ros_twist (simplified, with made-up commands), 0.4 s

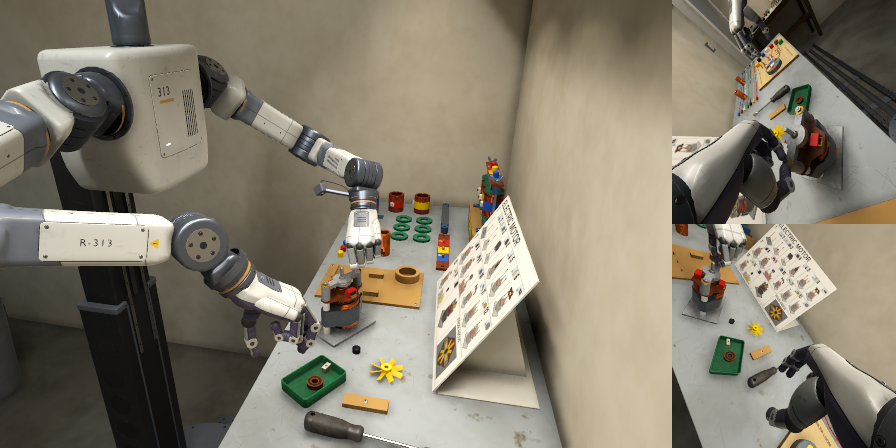R 440 -305 195, -2 -2 -100, 87 50 -3, 54, tips 15 12 124, 24 82 126, 6 81 126, -10 40 66, -21 39 59. L 494 63 135, 7 2 -100, -11 99 1, 0, tips 18 -35 106, 19 -56 107, 7 -43 65, -10 -42 57, -22 -40 52. Base. Camera 668 -846 644, -22 89 -39, 97 24 -1

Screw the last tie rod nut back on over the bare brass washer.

right_twist: {linear: {x: 0.000, y: 0.000, z: 0.000}, angular: {x: 0.00, y: 0.00, z: 0.00}}
right_gripper: {position: 0.054}
right_thumb: {thumb_x: 0.000, thumb_y: 0.000, thumb_z: 0.000}
right_index: {index_x: 0.000, index_y: 0.000, index_z: 0.000}
right_middle: {middle_x: 0.000, middle_y: 0.000, middle_z: 0.000}
right_ring: {ring_x: 0.000, ring_y: 0.000, ring_z: 0.000}
right_little: {little_x: 0.000, little_y: 0.000, little_z: 0.000}
left_twist: {linear: {x: 0.001, y: -0.003, z: 0.002}, angular: {x: -0.02, y: -0.01, z: -0.65}}
left_gripper: {position: 0.000}
left_thumb: {thumb_x: 0.000, thumb_y: 0.000, thumb_z: 0.000}
left_index: {index_x: 0.000, index_y: 0.000, index_z: 0.000}
left_middle: {middle_x: 0.000, middle_y: -0.003, middle_z: -0.001}
left_ring: {ring_x: 0.001, ring_y: -0.003, ring_z: -0.003}
left_little: {little_x: 0.000, little_y: 0.000, little_z: 0.000}
cmd_vel: {linear: {x: 0.000, y: 0.000}, angular: {z: 0.000}}
